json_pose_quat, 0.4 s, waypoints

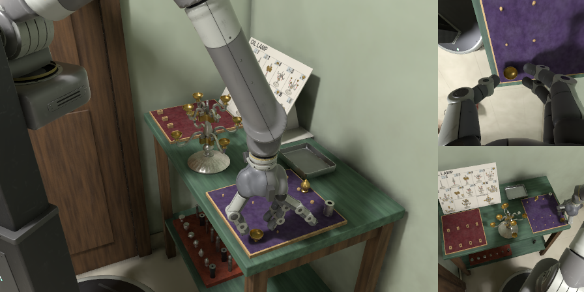R 163 -536 68, 0 1 -100, 64 -77 0, 46, tips 0 -35 176, 30 33 178, 0 34 178, -30 124 157. Base. Camera -516 -772 712, 77 38 -51, 44 -90 -1
{"arm": {"position": [0.163, -0.536, 0.068], "rotation": [0.002, -0.940, -0.342, -0.002], "gripper": 0.046, "thumb": [0.000, -0.035, 0.176], "index": [0.030, 0.033, 0.178], "middle": [0.000, 0.034, 0.178], "ring": [-0.030, 0.124, 0.157]}, "base": [0.000, 0.000, 0.000]}

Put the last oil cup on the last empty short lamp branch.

{"arm": {"position": [0.162, -0.538, 0.041], "rotation": [0.001, -0.941, -0.338, 0.002], "thumb": [0.000, -0.036, 0.175], "index": [0.030, 0.034, 0.178]}}
